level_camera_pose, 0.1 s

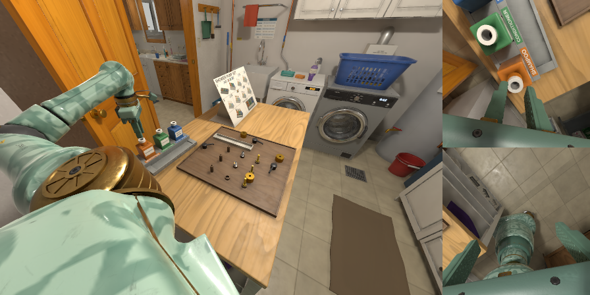R 354 229 22, 0 100 0, 57 0 -82, 110. L -328 331 500, -1 100 0, 26 0 -96, 25. Base. Head 55 39. Camera 489, 0 63 78, 100 0 0
R589557256500600500557500418110 L418583375499600500526500404025 B500500500 E500500

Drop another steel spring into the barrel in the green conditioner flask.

L424577374499600500526500404031
